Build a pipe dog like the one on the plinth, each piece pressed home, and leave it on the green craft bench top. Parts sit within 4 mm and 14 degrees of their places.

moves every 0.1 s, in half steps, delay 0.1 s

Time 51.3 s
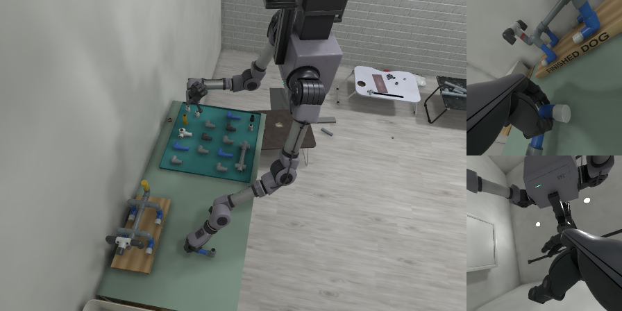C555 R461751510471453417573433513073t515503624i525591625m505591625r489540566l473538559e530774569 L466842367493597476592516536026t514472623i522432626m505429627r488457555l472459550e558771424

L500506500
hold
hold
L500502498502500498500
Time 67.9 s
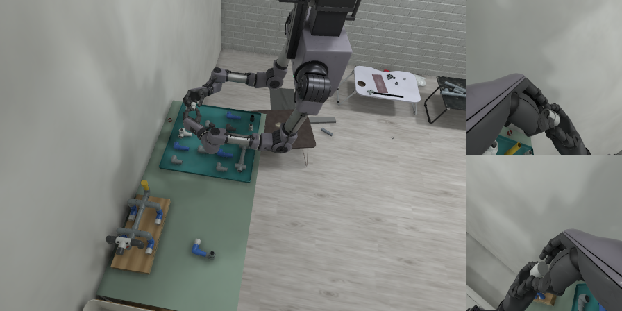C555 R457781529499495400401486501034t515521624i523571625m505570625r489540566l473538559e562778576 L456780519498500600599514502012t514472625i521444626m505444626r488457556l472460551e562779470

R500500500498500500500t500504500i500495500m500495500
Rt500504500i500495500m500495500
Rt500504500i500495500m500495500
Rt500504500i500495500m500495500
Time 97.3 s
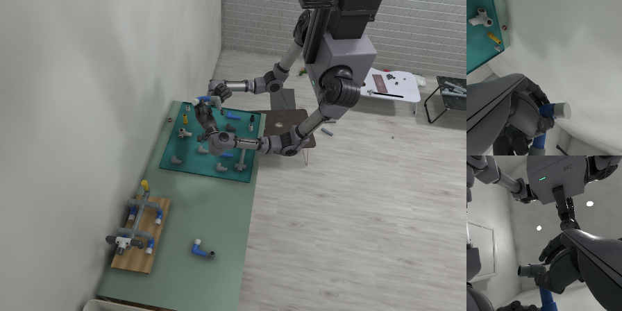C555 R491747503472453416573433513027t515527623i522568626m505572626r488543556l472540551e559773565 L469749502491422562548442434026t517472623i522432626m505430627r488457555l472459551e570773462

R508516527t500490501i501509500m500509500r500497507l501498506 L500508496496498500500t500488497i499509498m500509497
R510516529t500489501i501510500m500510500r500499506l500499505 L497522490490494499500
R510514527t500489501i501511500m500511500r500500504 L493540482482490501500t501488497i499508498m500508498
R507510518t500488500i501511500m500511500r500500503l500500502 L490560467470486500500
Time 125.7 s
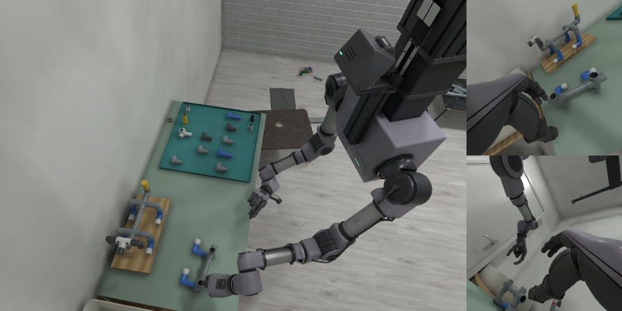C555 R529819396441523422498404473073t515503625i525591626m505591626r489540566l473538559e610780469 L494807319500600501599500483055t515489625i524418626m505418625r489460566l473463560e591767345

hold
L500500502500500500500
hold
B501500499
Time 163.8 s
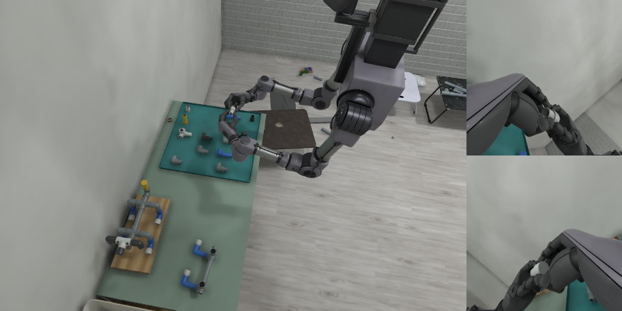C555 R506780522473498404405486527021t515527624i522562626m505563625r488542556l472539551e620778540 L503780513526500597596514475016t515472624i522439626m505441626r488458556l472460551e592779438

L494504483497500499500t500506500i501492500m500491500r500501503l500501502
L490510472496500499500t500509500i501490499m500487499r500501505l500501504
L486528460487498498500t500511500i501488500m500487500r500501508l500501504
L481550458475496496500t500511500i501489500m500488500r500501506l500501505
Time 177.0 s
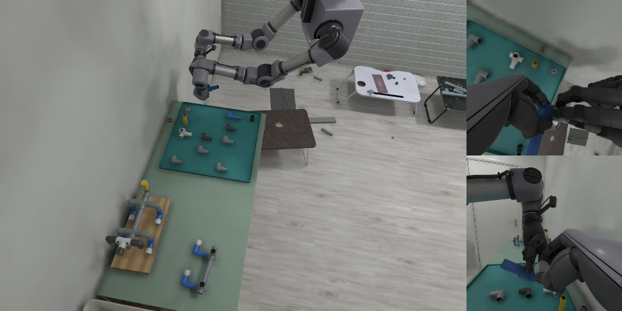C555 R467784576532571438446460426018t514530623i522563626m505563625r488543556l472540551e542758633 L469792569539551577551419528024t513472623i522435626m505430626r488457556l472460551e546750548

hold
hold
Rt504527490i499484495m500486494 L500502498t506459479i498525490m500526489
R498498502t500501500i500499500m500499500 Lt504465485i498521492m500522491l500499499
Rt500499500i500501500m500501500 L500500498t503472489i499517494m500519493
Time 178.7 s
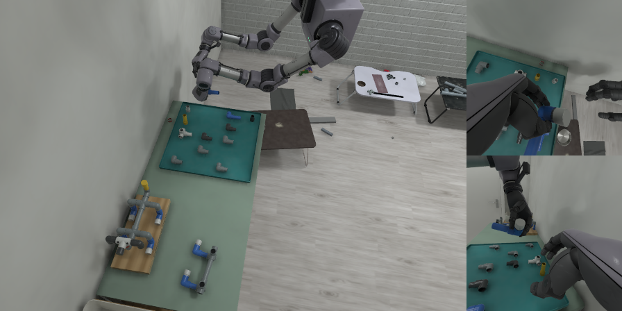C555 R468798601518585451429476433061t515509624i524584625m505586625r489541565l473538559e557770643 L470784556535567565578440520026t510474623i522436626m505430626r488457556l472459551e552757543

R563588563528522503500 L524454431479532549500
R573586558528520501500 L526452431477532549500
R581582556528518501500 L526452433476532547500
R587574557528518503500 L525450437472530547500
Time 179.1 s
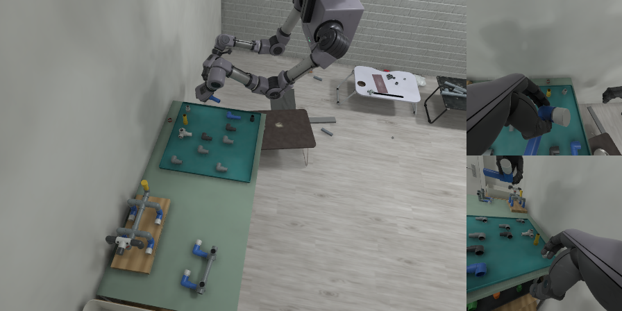C555 R479814614510593464420486441061t515509624i524585625m505585625r489540566l473538559e573776645 L474776542522585548595471507026t510474623i522436626m505430627r488457555l472459551e558762539

R593564559528516503500 L529452443470528544500
R595554561530514504500 L531450450468528542500
R593542561530512504500 L530450456468528540500
R579528550524510505500 L526456465472522533500
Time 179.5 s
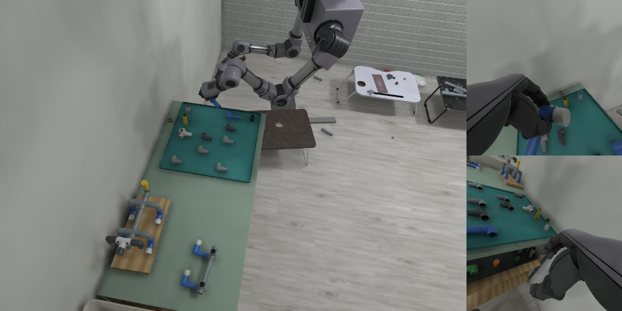C555 R498829628504599484414495450061t515509624i524585625m505585625r489540566l473538559e597780646 L480766529499597524599504488026t510474623i522436626m505430627r488457555l472459551e566768532

R564516539520506503500 L521466475479516525500
R545508528514504503500 L515476485485512517500
R525504517508502502500 L509486490489508511500
R512502509504502500500 L504492496
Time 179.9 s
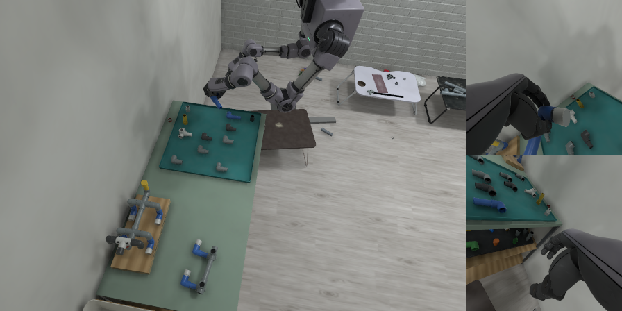C555 R512833638500600498411499454061t515509624i524585625m505585625r489540566l473538559e613779647 L484758522481598508594520473026t510474623i522436626m505430627r488457555l472459551e571770527

Li500507498
hold
hold
B500501500
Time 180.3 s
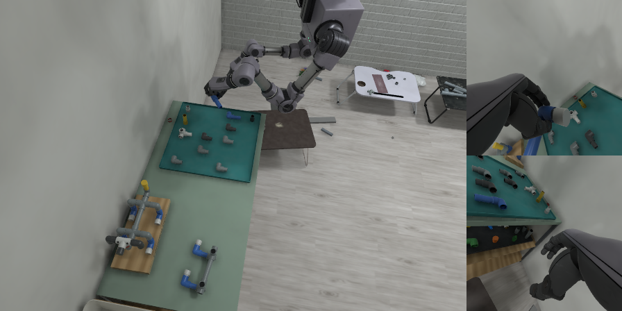C555 R514833639500600500411500455061t515509624i524585625m505585625r489540566l473538559e615779647 L484757522479598506593522471026t510474623i522436626m505430627r488457555l472459551e572771526

B502506502
B505514506
B508525511
B510535516
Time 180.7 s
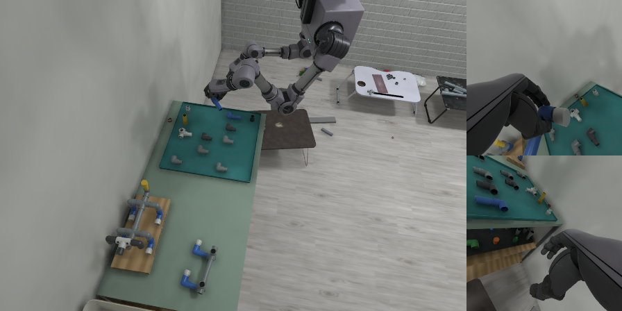C555 R512833634500600500411500454061t515509624i524585625m505585625r489540566l473538559e614779644 L484757517479598506594522472026t510474623i522436626m505430627r488457555l472459551e571771523

R500502496 L500500496 B513544520
B516552523
B517557525
B519563528
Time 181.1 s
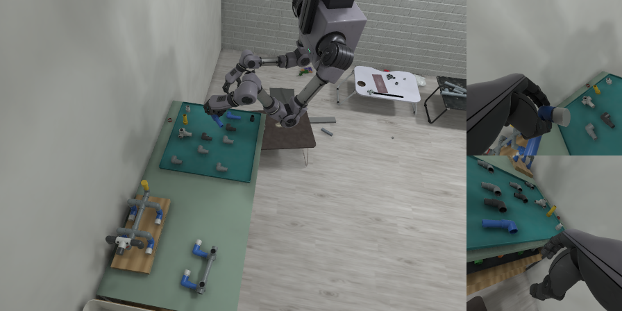C555 R506833608500600500414500449061t515509624i524585625m505585625r489540566l473538559e607779626 L485757489479598505595522478026t510474623i522436626m505430627r488457555l472459551e572771503

B519564528
B519564528
B519565529
B518562528
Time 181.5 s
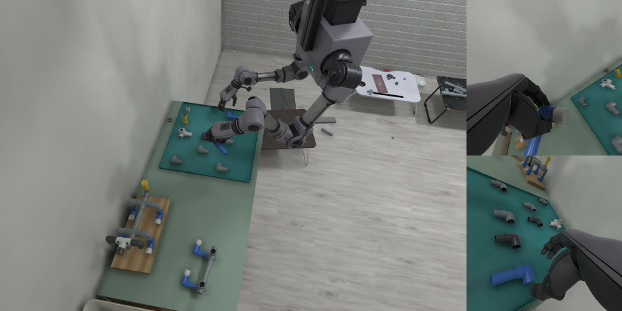C555 R500833570500600500419500442061t515509624i524585625m505585625r489540566l473538559e600779597 L490757449478598503597522486026t510474623i522436626m505430627r488457555l472459551e575771471

B517557525
B515550522
B513543519
B510535516
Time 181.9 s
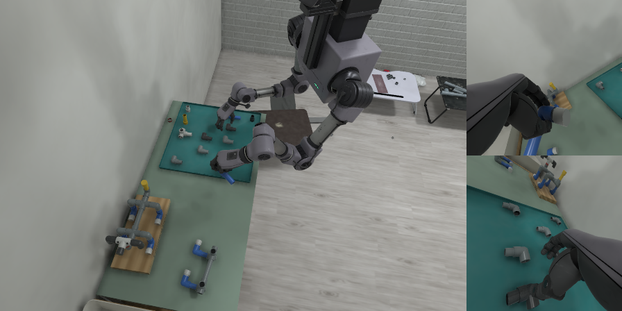C555 R498833537500600500423500436061t515509624i524585625m505585625r489540566l473538559e595779570 L496757416478598502597522493026t510474623i522436626m505430627r488457555l472459551e580771443

B508525512
B505515507
hold
hold
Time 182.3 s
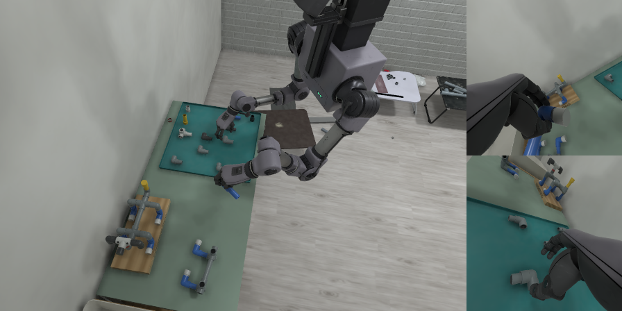C555 R498833523500600500425500434061t515509624i524585625m505585625r489540566l473538559e593779557 L500757402478598501598522496026t510474623i522436626m505430627r488457555l472459551e583771430

R501508504t500502500i500499500m500499500 B500500500
R500518500t500506500i500495500m500496500 Lt503481494
R501532496t500506500i499494500m500495500
R500542500t500506500m500495500
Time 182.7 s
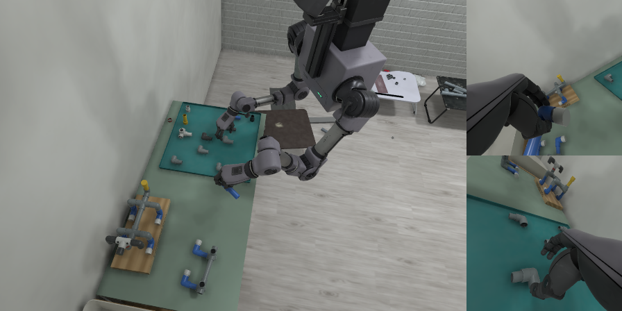C555 R498837523500600500425500434054t515513624i524581625m505582625r489540566l473538559e593779557 L500757402478598501598522496026t510473623i522435626m505429627r488457555l472459551e583771430

R499546502t500504500i500495500m500495500
R499544502t500504500i500495500m500495500
R500532500t500503500i500495500m500495500
R500520500t500504500i500496500m500495500
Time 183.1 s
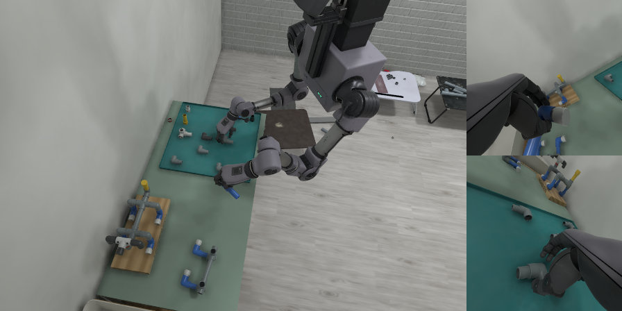C555 R498845524500600500425500434044t515517624i523576625m505577625r489540566l473538559e592779557 L500757402478598501598522496026t510473623i522435626m505429627r488457555l472459551e583771429

R500510500i500496500m500495500
Rt500503500i500496500m500495500
Rt500503500i500496500m500495500
Rt500504500i500496500m500495500
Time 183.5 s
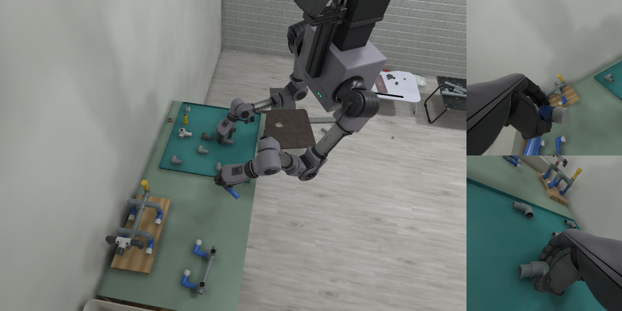C555 R498847524500600500425500434034t516521624i523570625m505570625r489540566l473538559e591779557 L500757402478598501598522496026t510473623i522435626m505429627r488457555l472459551e583771429

Ri500496500m500495500 L498504506500506500500
Rt499499500i500496500m500499500 L495510515500514500500
Ri500496500 L493520527500524500500
R502498501i500496500 L489528541500534500500
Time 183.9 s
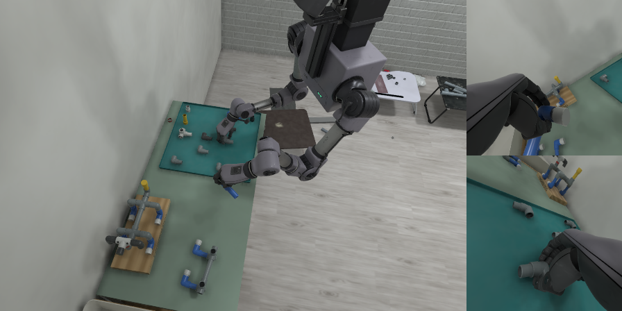C555 R498847524500600500425500434032t515521624i522567625m505568626r489540566l473538559e591779557 L499759405478598502597522489026t510473623i522435626m505429627r488457555l472459551e583771429

R500490500t500502500i500501500m500498499 L488534551499544502500
R498476499t501511498i500498499m500495498r500500499l500500499 L488534557500550506500
R499452497500502500500t502517497i500495499m500492498r500500497l500500497 L490532562503550509500
R500436494499502497500t501515497i499493498m500493498 L492530565505550512500
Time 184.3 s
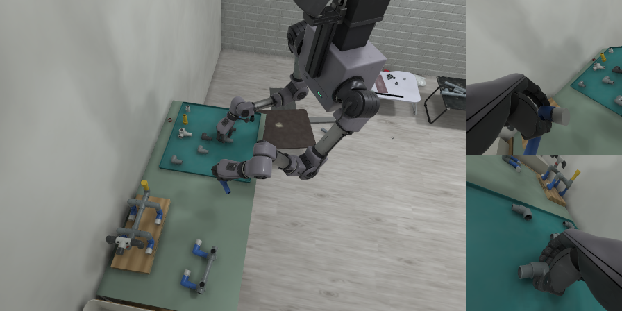C555 R498844524500600500425500434030t515522624i522566625m505567625r489540565l473538559e592779557 L496766416478597509588524458026t510473623i522435626m505429627r488457555l472459551e584772431

R497432482489504494500m500492497r500500497 L495526566506550515500
R496440467480508489500t501515497i499491498m500490497r500500497l500500498 L496522564507548517500
R494456448470514482500t501518496i499491498l500500498 L500520565508546520500
R492472428460518474500m500490497r500500497l500500498 L502516564512546523500
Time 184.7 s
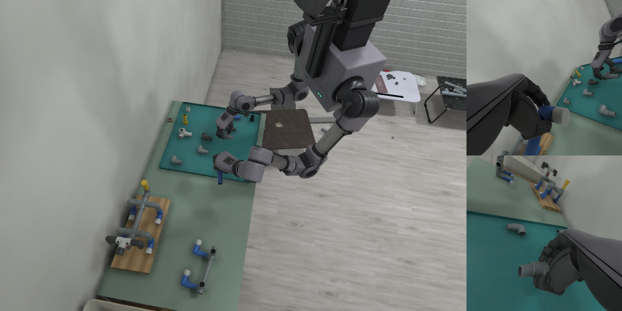C555 R498830518505599490422498438028t515523624i522565625m505567625r489540561l473538556e592779556 L495771431472594522564535432026t510473623i522435626m505429627r488457555l472459551e585772433

R491480419454520468500t502519495m500490496r500501497l500501498 L502510564513544525500
R490478415452520467500t502519495i499491497l500501498 L503506562514540528500
R489472417450518465500r500501498l500501498 L505502563517538531500
R489466417451518463500r500501498l500501498 L508498559519536531500
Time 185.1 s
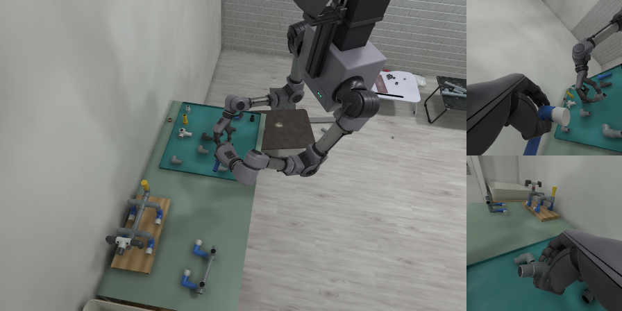C555 R496823496526583451412499452027t515523624i522564625m505566625r488541558l473539553e583780551 L496773447463583543527554420026t510473623i522435626m505429627r488457555l472459551e586773436

R488460420452516459500 L509492556520532534500
R487454422453514457500 L510488554524530537500
R487450429455512458500r500501499l500501499 L511484550526526538500
R485444430454512455500 L512480548527524538500
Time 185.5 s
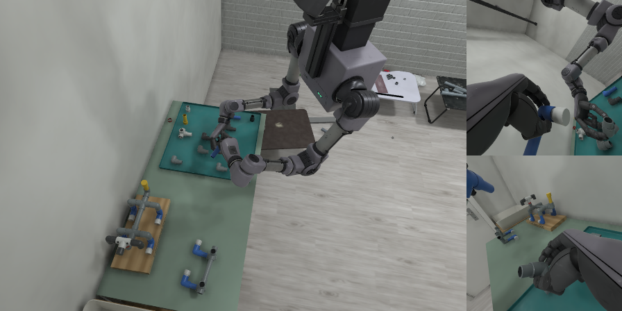C555 R495814481539556427409510459027t515523624i522564625m505566625r488542556l472539551e578780548 L497770459456566561497567426026t510473623i522435626m505429627r488457555l472459551e587774437

R485438436455508456500 L511476544527520538500
R484434440458506455500 L512472540529516539500
R483432444459504453500 L512468533532510538500
R481428448457502452500 L512466527534508538500
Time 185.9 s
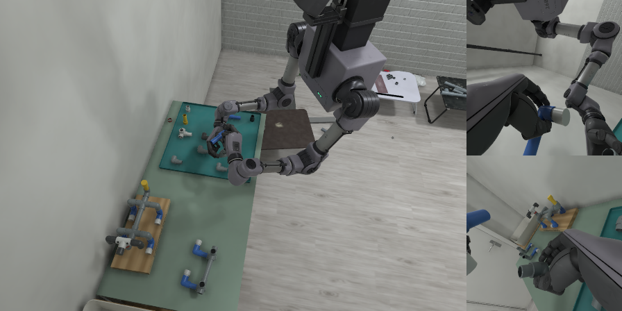C555 R491797464547508412415530457027t515523624i522564625m505566625r488543556l472540551e568779542 L500762469449532580463576446026t510473623i522435626m505429627r488457555l472459551e588775440

R481426454459498453500 L512464521534504538500
R479424460461496452500 L512462516534500538500
R480420464461494452500 L511462510536496537500
R479420468461490452500 L510462503537494535500
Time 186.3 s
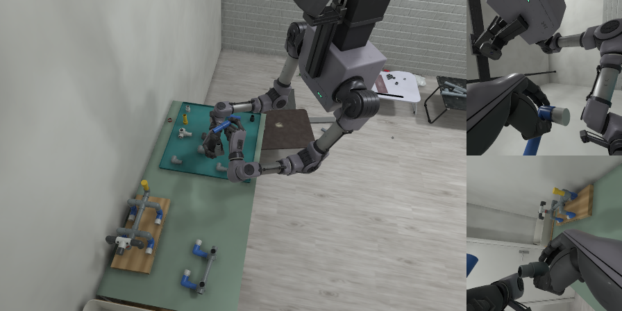C555 R488781456545471416427543446027t515523624i522564625m505566625r488543556l472540551e563778539 L502754473446501584444574463026t510473623i522435626m505429627r488457555l472459551e589775442

R478420472461488452500 L509462497538490533500
R476418476463486452500 L508462490538488531500
R476420482463482452500 L501468484534488526500
R475420486464480455500 L494476479527488519500
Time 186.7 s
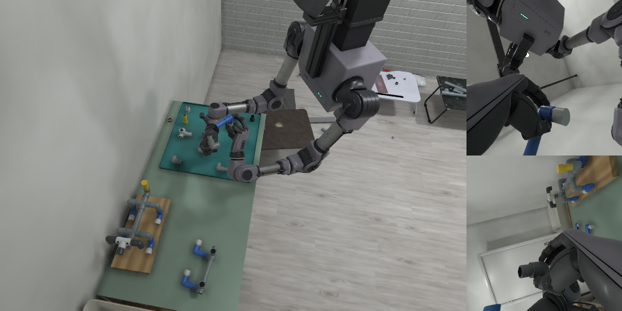C555 R483762451535434434451547427027t515523624i522564625m505566625r488543556l472540551e556776535 L504745471444465575429567478026t510473623i522435626m505429627r488457555l472459551e589775444

R474426489467480458500 L486486479519490513500
R479440493473482466500 L483494480510494508500
R487458496480486477500 L486498485505498504500
R490472497488490486500 L489500490
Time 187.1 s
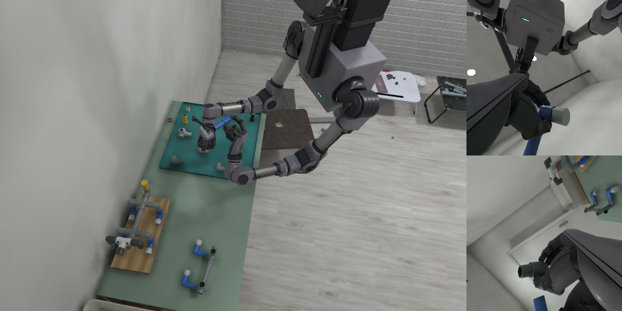C555 R477746450520413455475540412027t515523624i522564625m505566625r488543556l472540551e549773531 L501741466443451566424563481026t510473623i522435626m505429627r488457555l472459551e587774442

R496488501494496492500
hold
hold
hold
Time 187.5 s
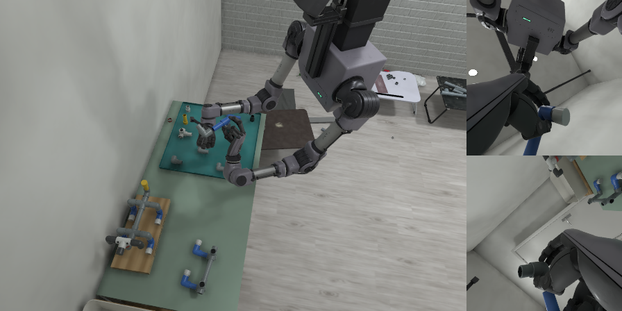C555 R476744450517410459480537410027t515523624i522564625m505566625r488543556l472540551e548772530 L500741466443451566424563482026t510473623i522435626m505429627r488457555l472459551e585773441

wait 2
L496498501503500497500
L492498499506498496500
L488500498508498494500
L485500495508498494500
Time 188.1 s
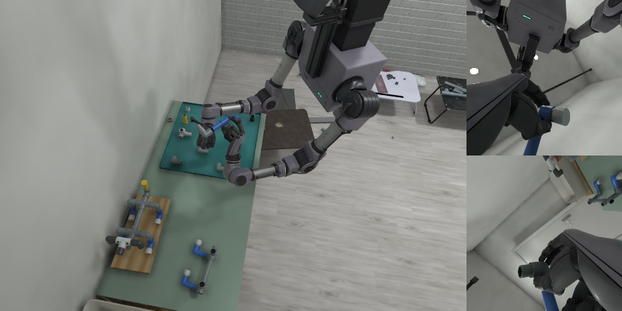C555 R476744450517410459480537410027t515523624i522564625m505566625r488543556l472540551e548772530 L499741466442450565425564483026t510473623i522435626m505429627r488457555l472459551e585774442

L482500490508500496500
L483502486
L487502489
L492500493
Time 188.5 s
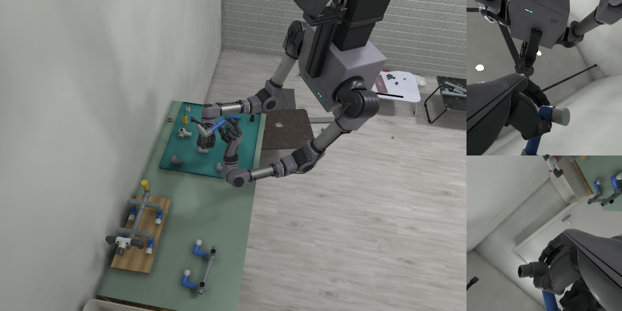C555 R476744450517410459480538410027t515523624i522564625m505566625r488543556l472540551e548772530 L495741464440449562427567486026t510473623i522435626m505429627r488457555l472459551e582772441

hold
hold
hold
R502498501t503532489i499485495m500483493r500500501l500500501 L497500497498500499500t506467487i499514496m500519493r500500501l500501500
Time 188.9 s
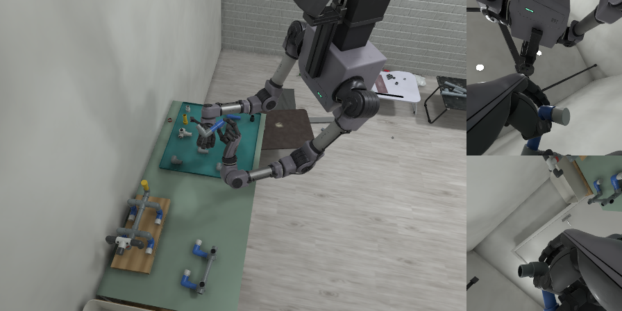C555 R476744450517410459480538410027t515523624i522565625m505566625r488543556l472540551e548772530 L494741463440449562427567486026t510473623i522435626m505429627r488457555l472459551e581772440

R503498503t506548477i498476490m500476488 L495500496497500497500t509453474i498523491m500528487
R507498504t506549474i498474489m500474486 L494502494t510451472i498525490m500530486
R506500506t506549474i498472488m500471485 L494502494i498527489m500531485
Ri497470487m500470484r500500499l500500499 Lt510454473m500532484
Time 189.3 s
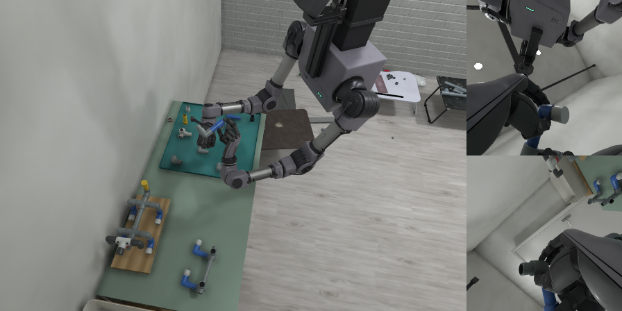C555 R477743450516410459479538410025t516528623i522566626m505568626r488543557l472540552e549772530 L494742462440450563428568485024t510469622i522433626m505427627r488457556l472460551e581772439

R505500504t505546475i497469486m500469483 Lt509455473i498529488r500500499
hold
hold
R506498506 L494500494499498497500
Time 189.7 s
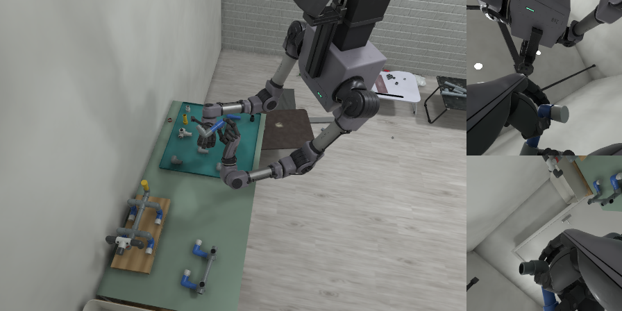C555 R477744450516410459479538410025t516528624i522567626m505568626r488543556l472540551e549772530 L494742462440451563428568485024t510469622i522433626m505427627r488457556l472460551e581772439

R508498507 L490500491
R513498511t506547473i498470487m500470485 L487502487497500497500t511457476i497532486m500534483
R517498514 L484502484497500497500
R517498514 L484502484497498495500
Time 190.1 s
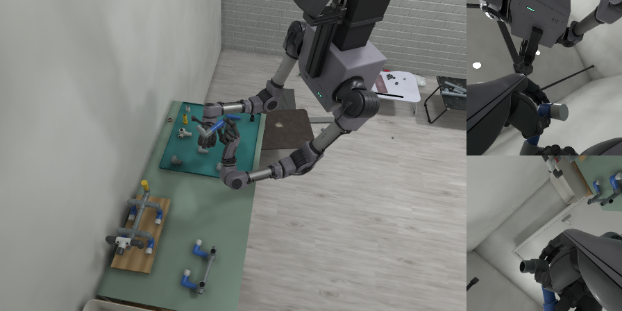C555 R477743451516411458479538410024t517533622i523572626m505573627r488543556l472540551e551773531 L493742461441452565428568484024t513465621i523429627m505424628r488457555l472460551e580771438

R515496511 L483502486
hold
Rt504540475m500464482
hold
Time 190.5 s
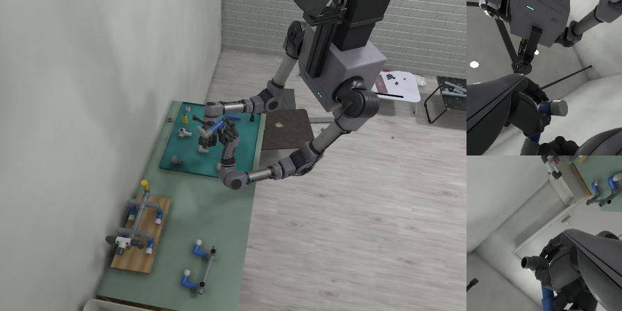C555 R478744452515411457478539410024t518535622i523574626m505574628r488543556l472540551e551773531 L493742461440454565429568483023t514463621i523427627m505422628r488457555l472460551e580771437

hold
R511496506 L492502491
R506496502 L496502494
R501498498 L501502498
R496498494 L505500504
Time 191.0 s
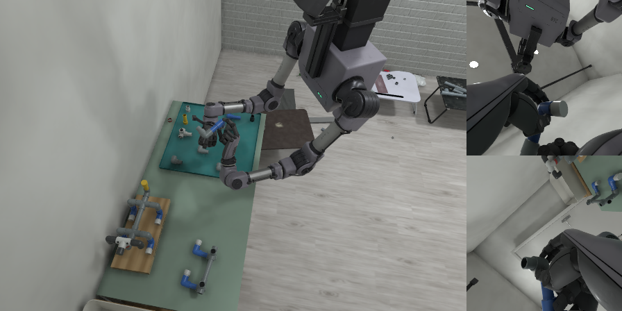C555 R478744451516411458479539410024t518534622i523573626m505574628r488543556l472540551e551773531 L493742461439454565429568482023t513464621i523428627m505423628r488457555l472460551e581771437

R494500494 L506498506
R493502496i497468488m500468484 L506498506t510459475i497532487m500534484
Ri498471489m500471486 Lt511456474i498528488m500532485
hold
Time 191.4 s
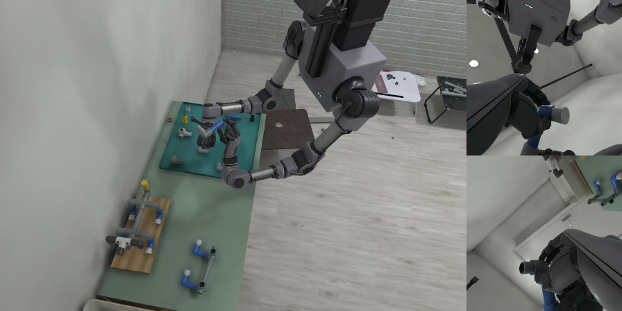C555 R477744450517410459479538410024t516528623i522567626m505569626r488543556l472540551e549772530 L494742462438454564430569483024t510471623i522435626m505429627r488457555l472460551e583772439

R499500497t507547472i498473489
hold
Rt505538482i498479493m500478491 Lt512456476i498524490m500528487
Rt501514496i499493498m500492497 Lt512462482i498520493m500524490l500499499
R500500500t500499500i500501500m500501500 L500500500t511469487i499516495m500521492
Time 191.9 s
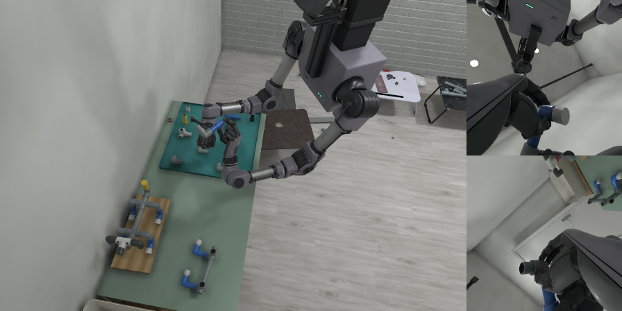C555 R477744450517410459480538410025t516528623i522567626m505569626r488543556l472540551e549772530 L494742462438454564430570483024t510471623i522435626m505429627r488457555l472460551e583772439

Lt510473490i499514496m500518494
R500500500i500501500m500501500 Lt509476492i499513496m500516495
R499504504t500501500i500501500m500501500 Lt509478493i499512496m500515495
R498512506t500499500i500503500m500503500 L498500499t508480493i499511496m500514495
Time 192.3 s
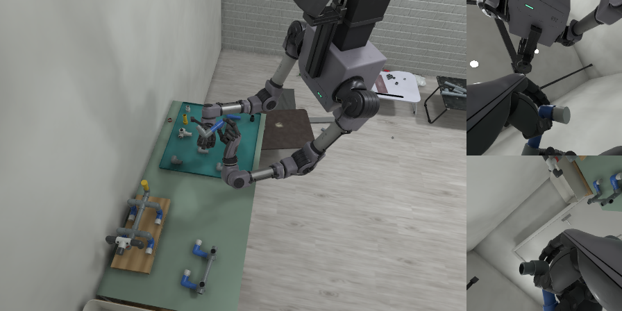C555 R477744450517410459480538410030t516525624i522569626m505571627r488543556l472540551e549772530 L494742462439454564430569483025t512472623i522434626m505429627r488457555l472459550e583772439

R497522510t500494500i501506500m500506499r500499503l500499502 L498500499498502499500t507480494i499511497m500513496
R494528513t499490500i501509499m500508499r500499505l500499504 L500500500497502497500t504481494i499511497m500512496
R494530513t499487500i501509499m500508499r500499505l500499505 L501500503492504493500t501485496i499510498m500509498
R496528513t499486500i501509500m500509500r500499506l500499505 L501500503483506488500t499487497i499509498m500508498
